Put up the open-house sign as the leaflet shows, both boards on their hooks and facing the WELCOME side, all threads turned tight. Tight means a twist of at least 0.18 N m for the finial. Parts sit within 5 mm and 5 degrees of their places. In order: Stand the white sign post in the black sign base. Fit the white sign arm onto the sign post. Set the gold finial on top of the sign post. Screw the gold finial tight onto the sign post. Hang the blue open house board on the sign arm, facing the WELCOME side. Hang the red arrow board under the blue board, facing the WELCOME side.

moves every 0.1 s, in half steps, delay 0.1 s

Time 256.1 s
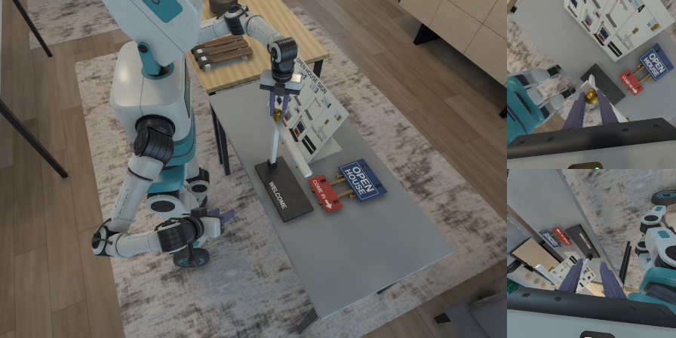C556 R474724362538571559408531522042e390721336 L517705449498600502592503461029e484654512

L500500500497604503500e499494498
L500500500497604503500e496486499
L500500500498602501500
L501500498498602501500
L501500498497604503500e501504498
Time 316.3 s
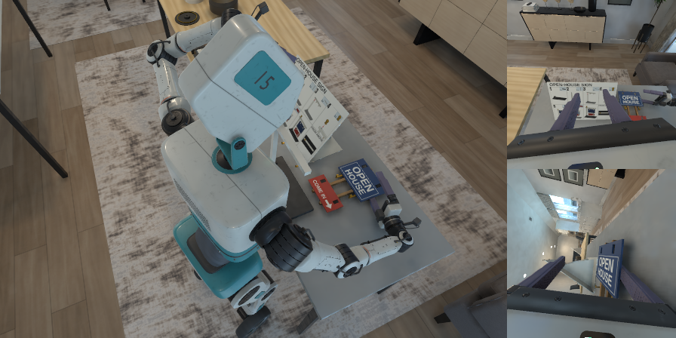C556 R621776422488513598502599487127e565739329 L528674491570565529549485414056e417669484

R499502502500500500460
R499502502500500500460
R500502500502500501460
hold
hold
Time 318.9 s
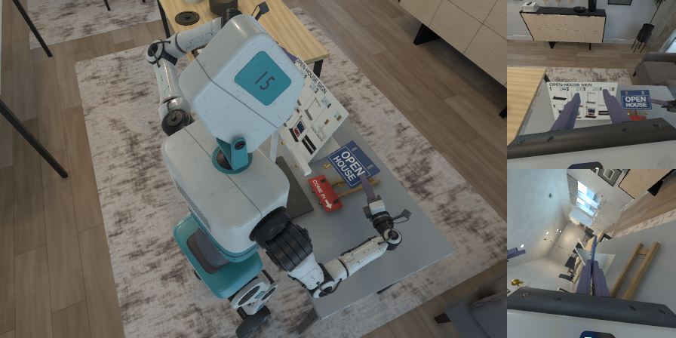C556 R599757418483504598545589504004e543752316 L528674491570565529549485414056e417669484

R441488487514492466500
R444486486514492466500
R443488488514492466500
R443488488514492466500
R441488487514492466500
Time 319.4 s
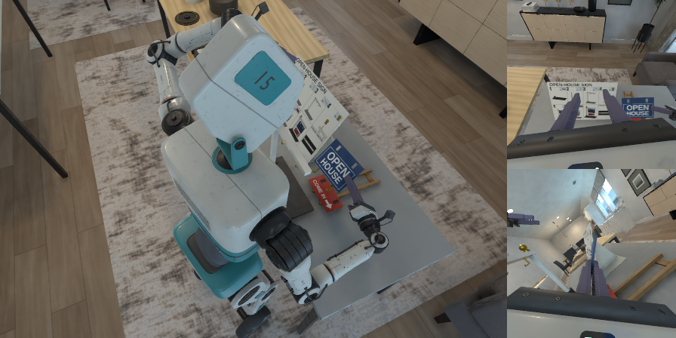C556 R584753414477499597571568517004e532754312 L528674491570565529549485414056e417669484

R441488487512492466500
R443488488512492466500
R444488486513492468500e465502492
R442488485513492468500e462502493
R441488487514492466500
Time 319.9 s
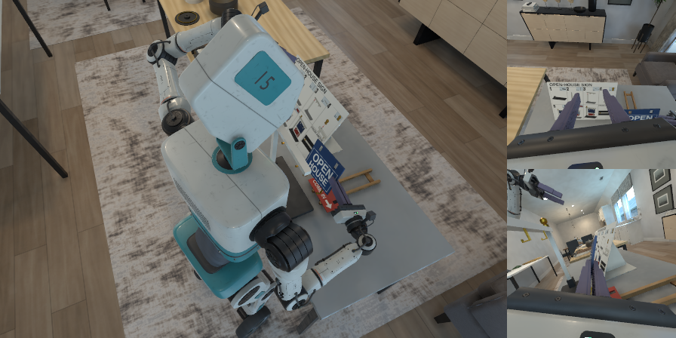C556 R568750411470497595587540529004e522755308 L528674491570565529549485414056e417669484

R441488487514492466500
R442490485514492466500
R433490481511492468500
R420490475510492472500
R410492466509494482500e424484466
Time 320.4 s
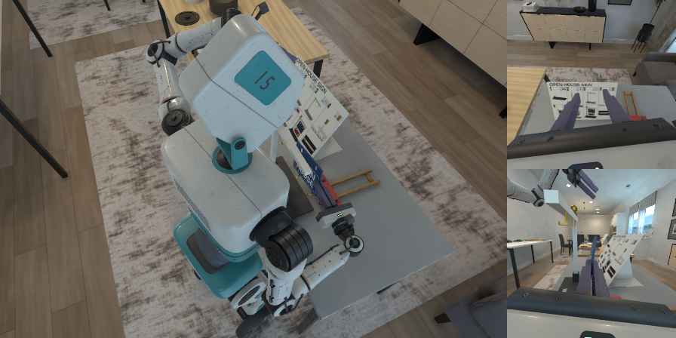C556 R550747406462498593592507538004e511754301 L528674491570565529549485414056e417669484

R407492463508498494500e412478467
R421482471512498501500e422476476
R442470484519498507500e442482492
R471462498522498510500e468492510
R491462508522498510500e486502521
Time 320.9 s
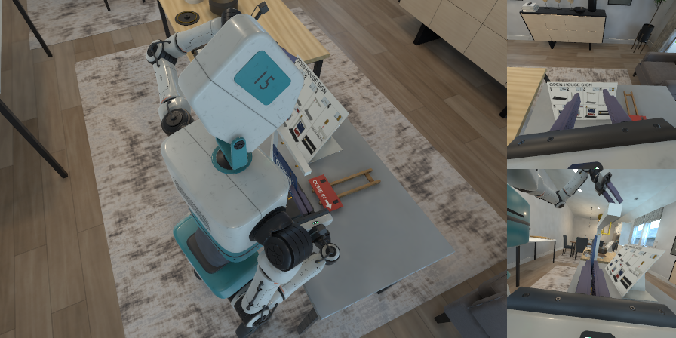C556 R530741399461485591592500539004e493749297 L528674491570565529549485414056e417669484

R499468510521500508500
R500476508515500506500
R499486504507500504500
hold
hold
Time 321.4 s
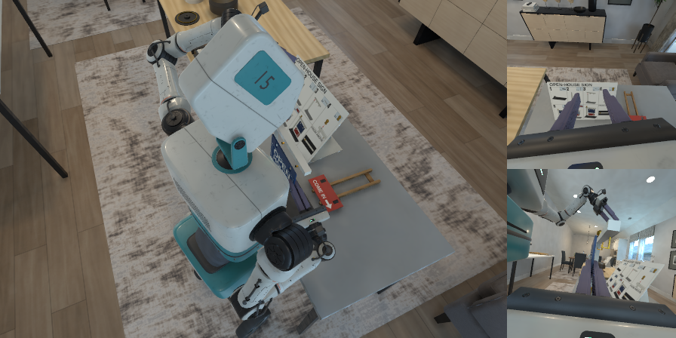C556 R530736401462474589592500539004e492749301 L528674491570565529549485414056e417669484

hold
R506498502502500501500
R513496506
R519496507
R524498509
R524500511
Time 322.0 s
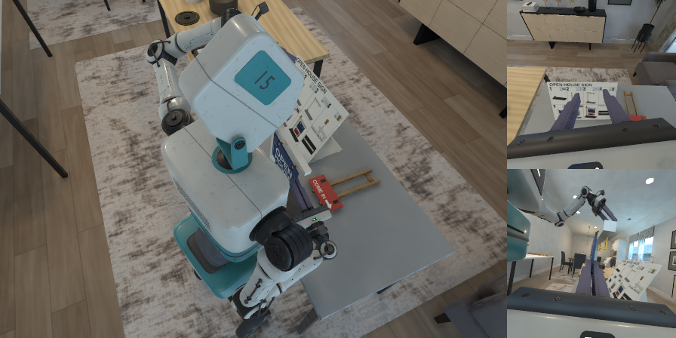C556 R533735402462473589592500539004e496751302 L528674491570565529549485414056e417669484

R520500510
R513504506
R508510502
R502514501
R500512500
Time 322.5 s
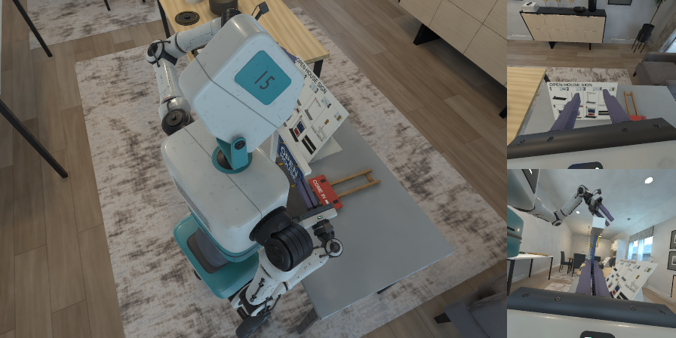C556 R537737404462473589592500539004e499752304 L528674491570565529549485414056e417669484

R500508500
hold
hold
hold
R500500500500498500518
hold
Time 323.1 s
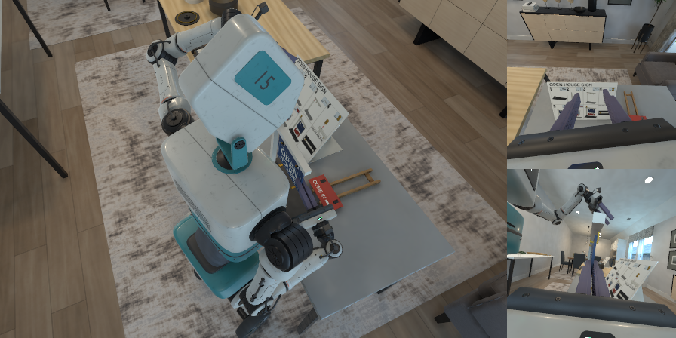C556 R537738404462473589592500539004e499752304 L528674491570565529549485414056e417669484

hold
hold
hold
hold
hold
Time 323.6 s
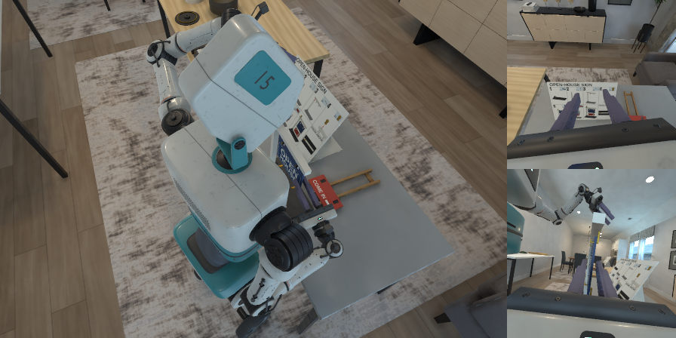C556 R537738404461473588592500540022e500752304 L528674491570565529549485414056e417669484

hold
hold
hold
R507506481
R517512461
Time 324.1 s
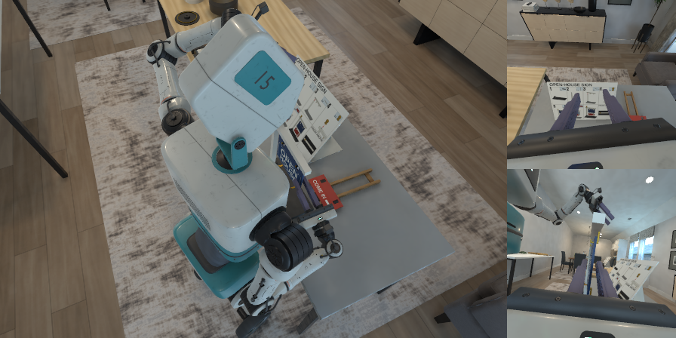C556 R537738403461473588592500540022e500752303 L528674491570565529549485414056e417669484

R529518444497500503500
R535522437494498507511
R539522459485496515500e529500477
R539518486479492521520
R539516501476490524500
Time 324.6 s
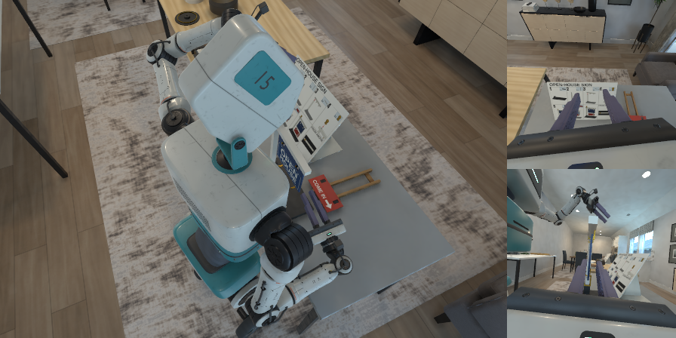C556 R546744391461477589590511542025e507752296 L528674491570565529549485414056e417669484

R539516503474492526515
R537516502472492525500
R537516502474492526510
R537516500474492526500
R537516500474492526509
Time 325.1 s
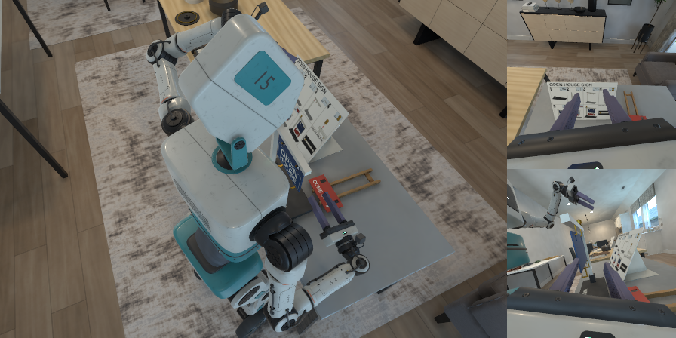C556 R556748391458489590580542543061e521752293 L528674491570565529549485414056e417669484

R537514502474492526500
R537514502474492526509
R535516500474492526500
R535516500474492526509e554490509
R535514500474492526500e554490513
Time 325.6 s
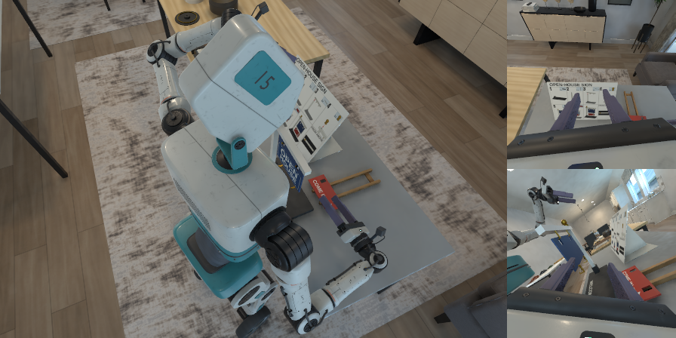C556 R566752391451500587562570535088e537749293 L528674491570565529549485414056e417669484

R537514500474492526509
R537514500474492526500
R535514500474492526510
R535514500473492523500
R535514500473490523509
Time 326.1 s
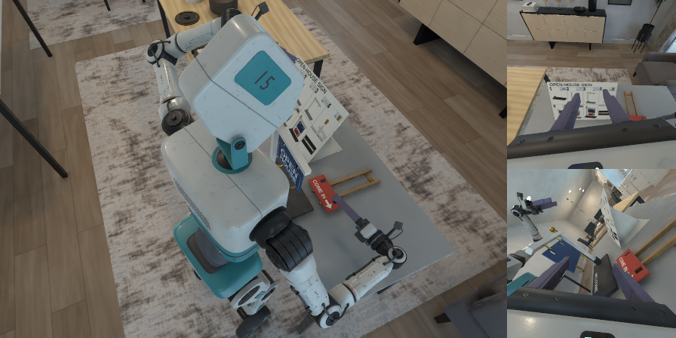C556 R576756391443508582539590519107e552745297 L528674491570565529549485414056e417669484

R535512500474490526500
R535514500474492526510
R534516499474492524500
R529524502477492523500
R514544510482494518500
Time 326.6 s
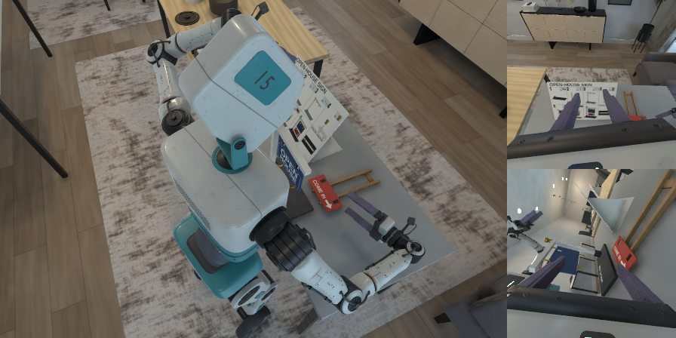C556 R587761391433512573513599496126e567737308 L528674491570565529549485414056e417669484

R499562516489498509500
R491560516493500502500
R490544512
R494524507
R499508502500500500500
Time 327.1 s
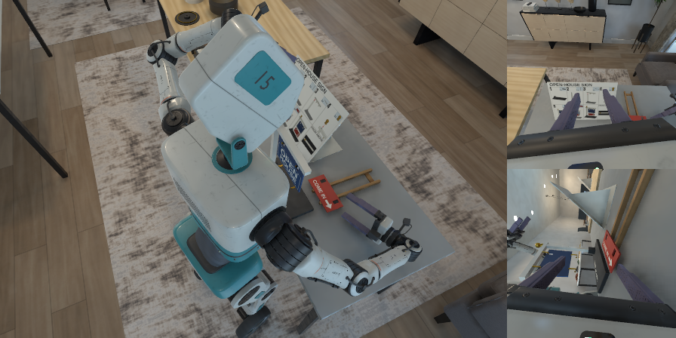C556 R585773394431513571509599491126e569737316 L528674491570565529549485414056e417669484

hold
hold
hold
R490506512
R479512523
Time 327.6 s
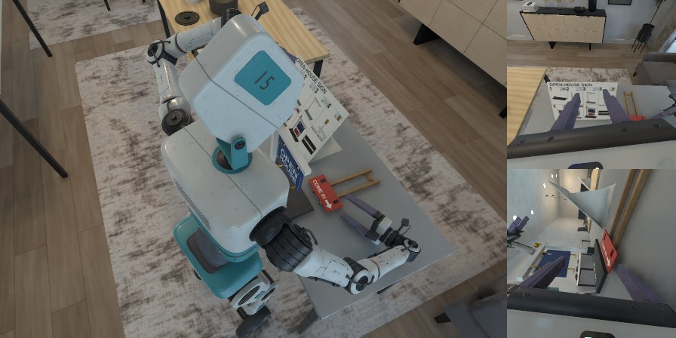C556 R585774395431513571509599491126e569737317 L528674491570565529549485414056e417669484

R471512527
R471508529
R473506528
R478502525
R479500521
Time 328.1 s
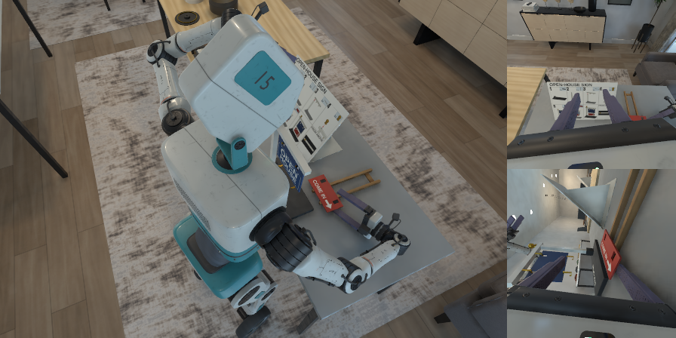C556 R578776402431513571509599491126e564740318 L528674491570565529549485414056e417669484

R480500519
R488500511
hold
hold
R500500500500500500460
R500500500500500500460
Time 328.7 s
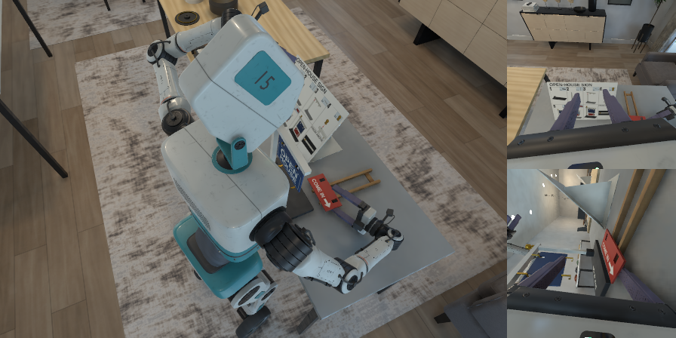C556 R575776406431513571509599491126e563741318 L528674491570565529549485414056e417669484

R500500500500500500460
R500500500500500500460
R500500500500500500460
R500500500500500500460e496502507
R500500500500500500460e496502507
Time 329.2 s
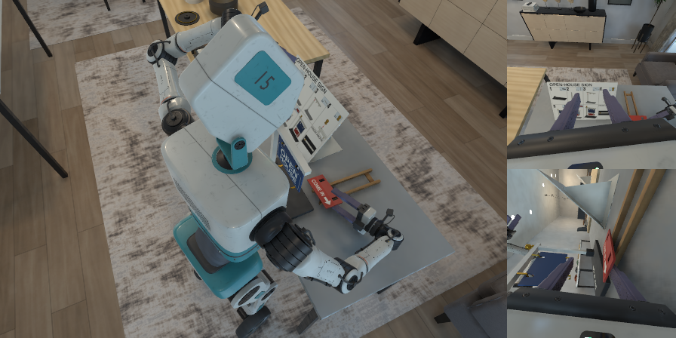C556 R575776406431513571509599491079e563741319 L528674491570565529549485414056e417669484

R500500500500500500460e499502502
R500500500500500500460
R500500500500500500460
R500500500500500500460
R500500500500500500460
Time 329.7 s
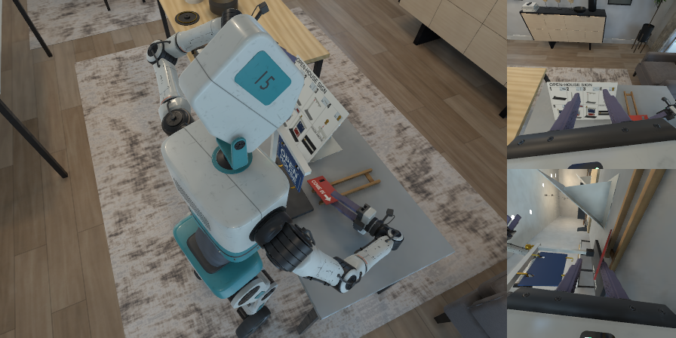C556 R575776406431513571509599491026e562742319 L528674491570565529549485414056e417669484

R500500500500500500474
hold
hold
hold
hold
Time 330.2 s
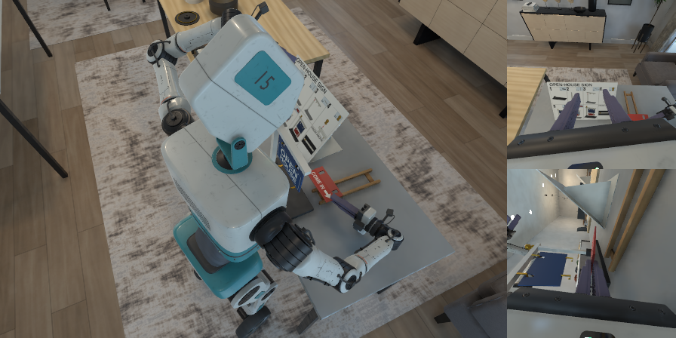C556 R575776406431513571509599490004e562742319 L528674491570565529549485414056e417669484

hold
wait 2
R500478500
R500456500502500499500
R500440494504500493500
R499434483506498487500
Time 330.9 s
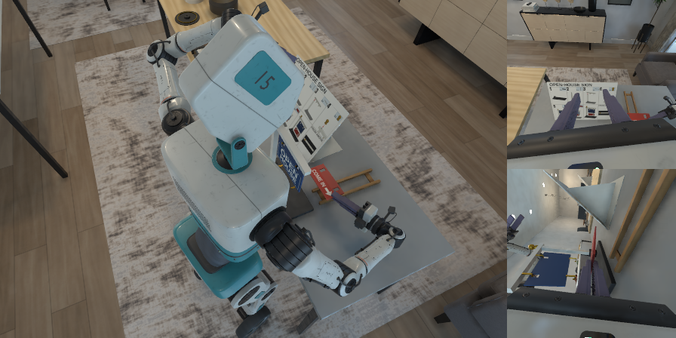C556 R575768405432514572511599491004e561742314 L528674491570565529549485414056e417669484

R498458470512498480500
R496490462516498473500
R497508460519498470500
R498510458518496468500
R498512458518496468500
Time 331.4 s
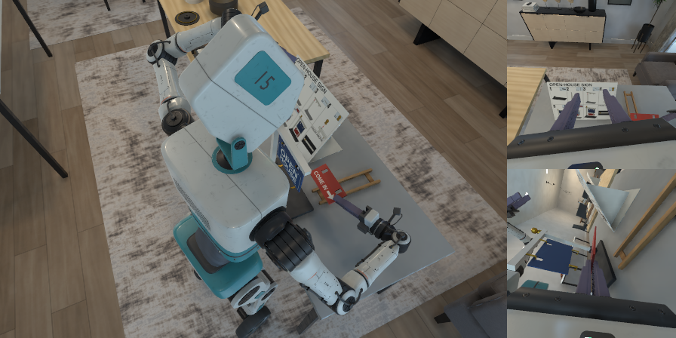C556 R574764395435522573537593505004e558742301 L528674491570565529549485414056e417669484

R499512458518498466500e477504464
R499512460518498468500
R497512460518496468500
R499510458518496468500
R499510458516498467500
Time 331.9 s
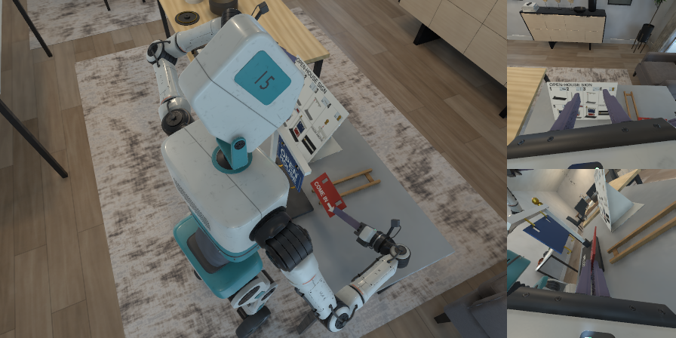C556 R574768384441529575564574520004e552743291 L528674491570565529549485414056e417669484

R499510460516498467500
R499510460518496468500
R499512460518496468500
R499510458518498468500
R499510458518498468500
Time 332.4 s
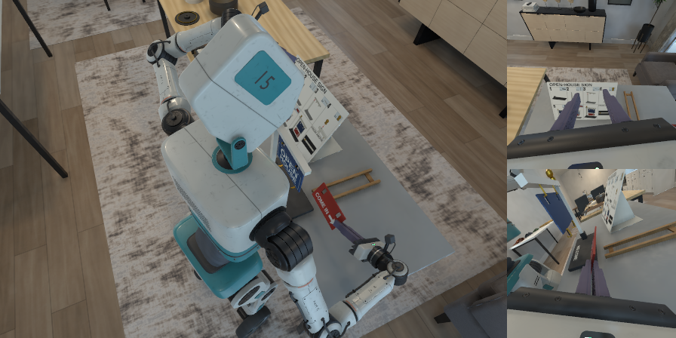C556 R574770373450535580583547532004e543741280 L528674491570565529549485414056e417669484

R499510460518496468500
R499510460518496468500e462502481
R497508460518496468500
R484508454518498468500
R469508449515498469500
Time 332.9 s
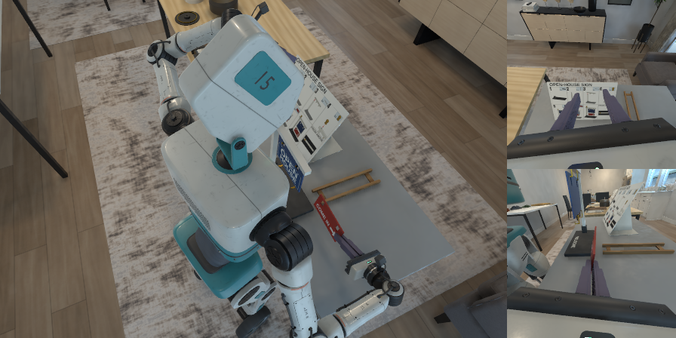C556 R571773359461535585592509539004e531741273 L528674491570565529549485414056e417669484

R440506448510498478500
R416502453507498490500
R405498469503498497500
R409496491e415482490
R428496525
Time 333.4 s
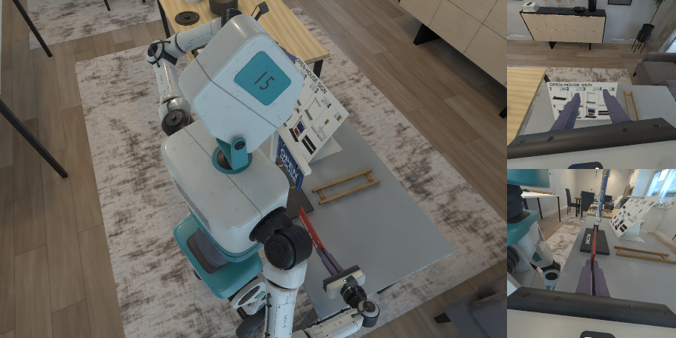C556 R549773352463536586592500540004e507735266 L528674491570565529549485414056e417669484

R449494554
R464492567
R473492571
R475494572
R475494572
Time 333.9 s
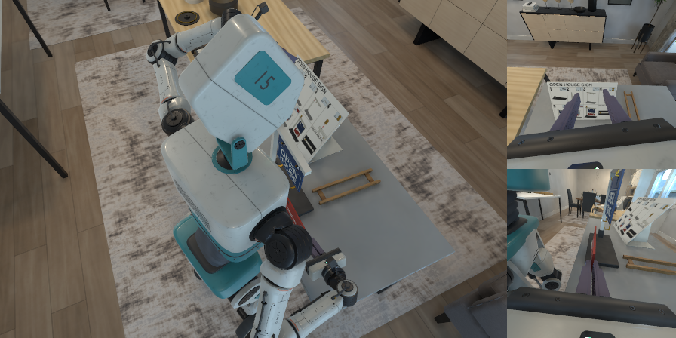C556 R541772369462536585591501540004e503739271 L528674491570565529549485414056e417669484

R478492571e496524534
R478490571
R475492572
R475492572
R476492570
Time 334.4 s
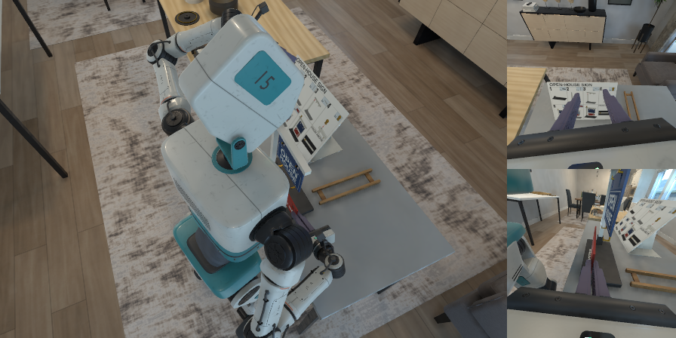C556 R534770388462536585591501540004e503745281 L528674491570565529549485414056e417669484

R477492566e498522543
R480494555e497518539
R486496542e498512529
R492498521
hold
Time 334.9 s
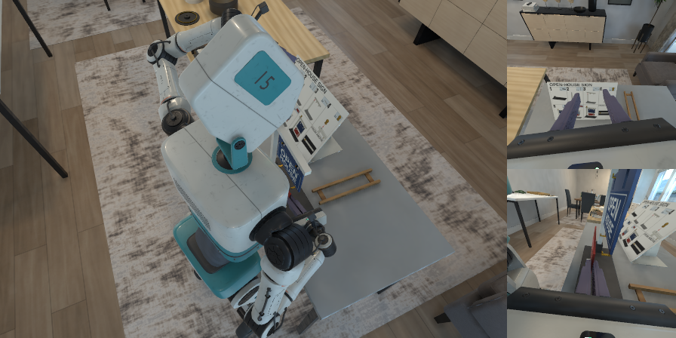C556 R529768402462535586592500540004e503749289 L528674491570565529549485414056e417669484

R500500500
hold
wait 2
R508500502501498498500
R515498504
R521500508
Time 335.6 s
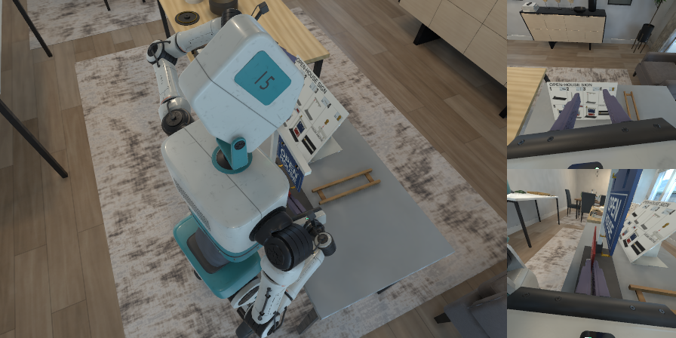C556 R530768402462535585591500541004e505750290 L528674491570565529549485414056e417669484

R522500510
R522498510
R521500508
R515506506
R507512504
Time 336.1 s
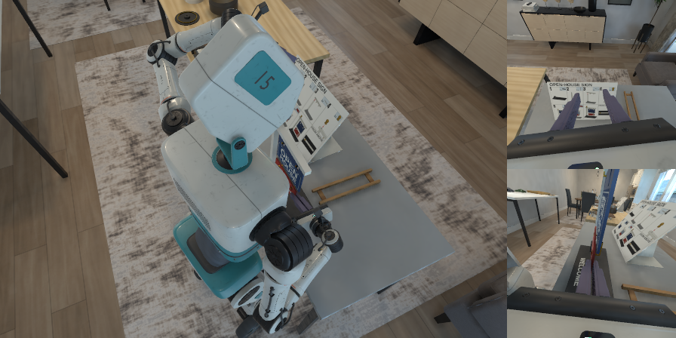C556 R536769404462536585591500541004e510752293 L528674491570565529549485414056e417669484

R502514501
R500512500
R500508500
hold
hold
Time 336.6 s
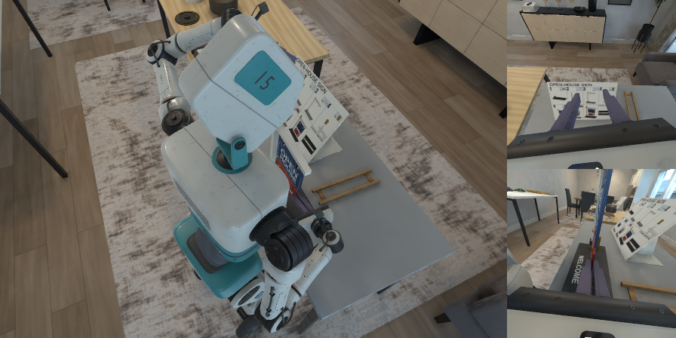C556 R537772405462536585591500541004e510752293 L528674491570565529549485414056e417669484

R500500500501500498518
hold
hold
hold
hold
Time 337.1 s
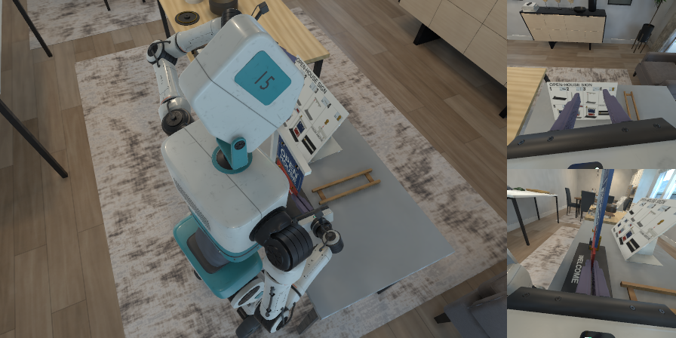C556 R537772405462536585591499541022e510752293 L528674491570565529549485414056e417669484

hold
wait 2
R507494483
R514486465e499494481
R524476446e502488470
R529468435500500500521e510484459
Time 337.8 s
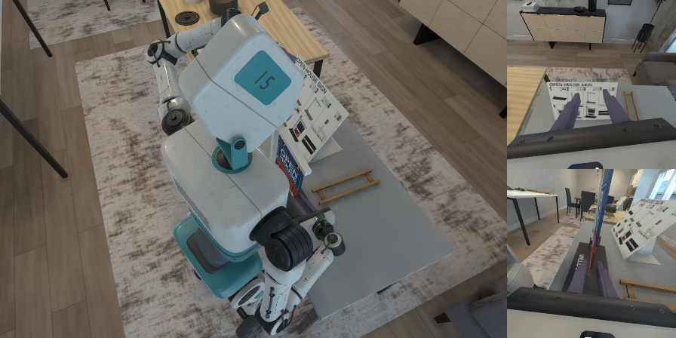C556 R539769400462536585591499541022e510750289 L528674491570565529549485414056e417669484

R533458428e513480454
R533448428499500502539e515480454
R529444434e515480461
R525450441502500501519
R519462455
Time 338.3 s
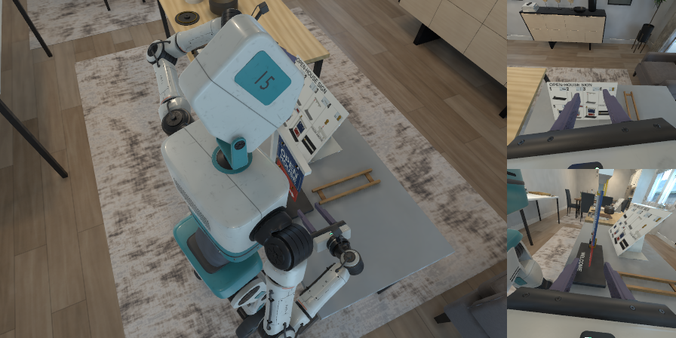C556 R547756380462536585591499540070e514744277 L528674491570565529549485414056e417669484

R513474470
R506486485500498500500
hold
hold
hold
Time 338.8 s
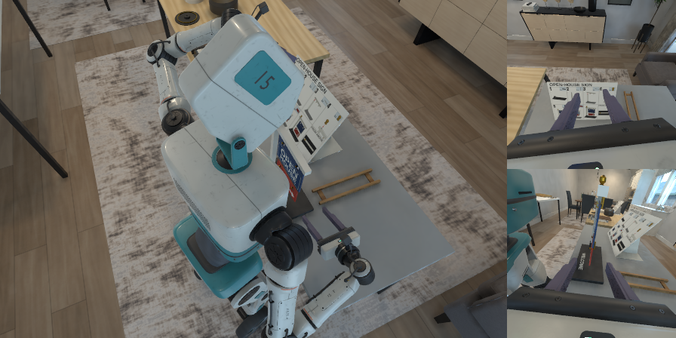C556 R550752375462536585591499541070e515743275 L528674491570565529549485414056e417669484

hold
hold
hold
hold
hold
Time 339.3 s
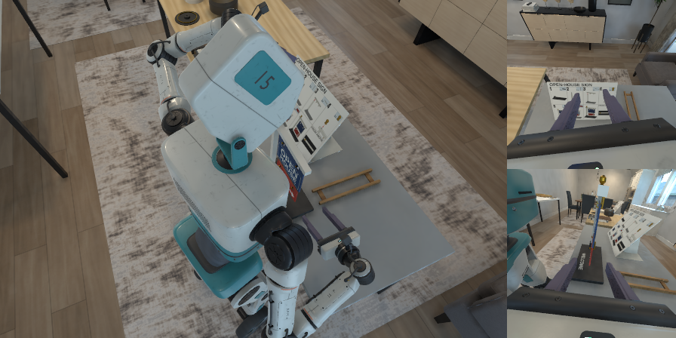C556 R550752375462536585591499541070e515743275 L528674491570565529549485414056e417669484

hold
hold
hold
hold
hold
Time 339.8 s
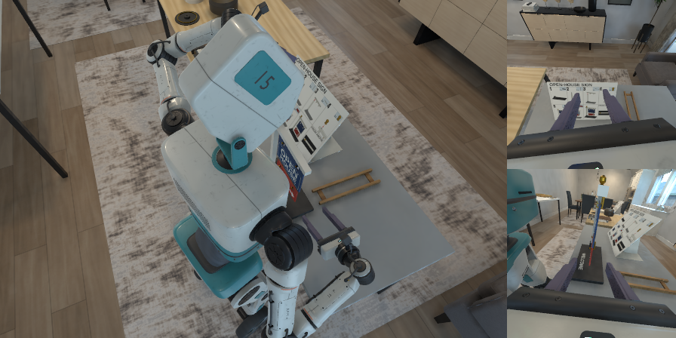C556 R550752375462536585591499541070e515743275 L528674491570565529549485414056e417669484

done
